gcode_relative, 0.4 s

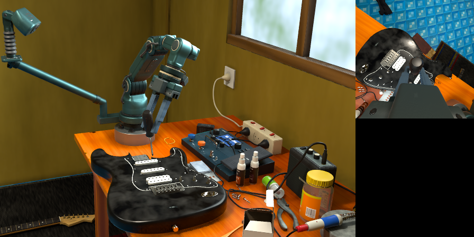R 369 -78 909, 7 -40 -91, -87 -47 14, 26. Camera 1474 -485 1359, -86 38 -34, 40 92 3

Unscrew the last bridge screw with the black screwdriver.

G91 G1 X28.9 Y16.8 Z1.4 A-4.1 B-7.1 C2.1 S0.0
